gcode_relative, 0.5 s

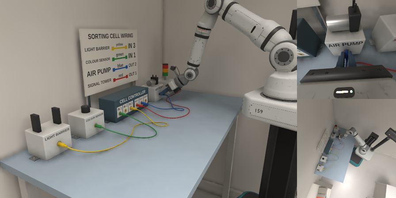R 79 -646 48, 24 -76 -61, -96 -29 0, 11. Base. Camera 1032 271 406, -65 -71 -29, -74 67 -1

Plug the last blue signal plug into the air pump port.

G91 G1 X0.0 Y0.0 Z0.0 A0.0 B0.0 C0.0 S23.9
